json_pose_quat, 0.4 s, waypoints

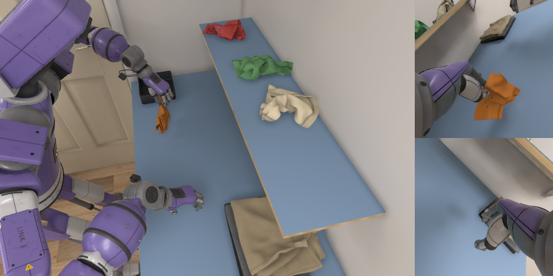R 411 -226 908, 0 0 -100, 96 28 0, 50, tips 15 14 124, 21 79 125, 4 79 125, -13 80 122. L 398 249 930, 2 1 -100, -76 65 -1, 0, tips 19 -45 123, 22 -60 126, 4 -52 123, -13 -58 122. Base. Camera 416 -625 1700, 13 64 -76, 97 -23 -3
{"right": {"position": [0.411, -0.226, 0.908], "rotation": [0.000, -0.602, -0.799, -0.001], "gripper": 0.050, "thumb": [0.015, 0.014, 0.124], "index": [0.021, 0.079, 0.125], "middle": [0.004, 0.079, 0.125], "ring": [-0.013, 0.080, 0.122]}, "left": {"position": [0.398, 0.249, 0.930], "rotation": [0.011, -0.418, 0.909, 0.002], "gripper": 0.000, "thumb": [0.019, -0.045, 0.123], "index": [0.022, -0.060, 0.126], "middle": [0.004, -0.052, 0.123], "ring": [-0.013, -0.058, 0.122]}, "base": [0.000, 0.000, 0.000]}

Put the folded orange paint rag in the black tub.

{"right": {"thumb": [0.015, 0.015, 0.124], "ring": [-0.013, 0.079, 0.122]}, "left": {"position": [0.320, 0.378, 0.932], "rotation": [-0.002, -0.582, 0.813, 0.003], "thumb": [0.019, -0.050, 0.121], "index": [0.022, -0.056, 0.125], "middle": [0.004, -0.050, 0.122]}}
